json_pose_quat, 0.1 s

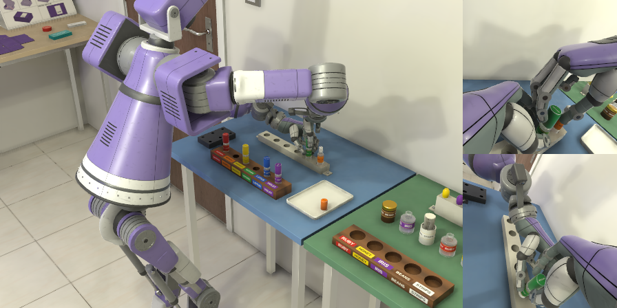R 499 -143 908, 0 -1 -100, 65 76 -1, 22, tips 14 29 124, 24 65 125, 6 66 125, -10 41 64. L 503 -137 869, -32 -78 -53, -92 38 0, 14, tips 15 -30 124, 23 -59 126, 6 -60 126, -10 -44 55. Base. Camera -742 -1316 1868, 53 68 -51, 78 -63 -3
{"right": {"position": [0.499, -0.143, 0.908], "rotation": [0.001, 0.347, 0.938, -0.004], "gripper": 0.022, "thumb": [0.014, 0.029, 0.124], "index": [0.024, 0.065, 0.125], "middle": [0.006, 0.066, 0.125], "ring": [-0.010, 0.041, 0.064]}, "left": {"position": [0.503, -0.137, 0.869], "rotation": [0.402, 0.487, -0.727, 0.268], "gripper": 0.014, "thumb": [0.015, -0.030, 0.124], "index": [0.023, -0.059, 0.126], "middle": [0.006, -0.060, 0.126], "ring": [-0.010, -0.044, 0.055]}, "base": [0.000, 0.000, 0.000]}

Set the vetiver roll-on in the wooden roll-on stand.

{"right": {"position": [0.500, -0.142, 0.908], "rotation": [0.000, 0.242, 0.970, -0.003], "gripper": 0.021, "thumb": [0.015, 0.029, 0.124], "index": [0.023, 0.065, 0.125], "middle": [0.006, 0.065, 0.125], "ring": [-0.010, 0.041, 0.065]}, "left": {"gripper": 0.000, "thumb": [0.017, -0.042, 0.121], "index": [0.023, -0.054, 0.124], "middle": [0.006, -0.054, 0.123]}}
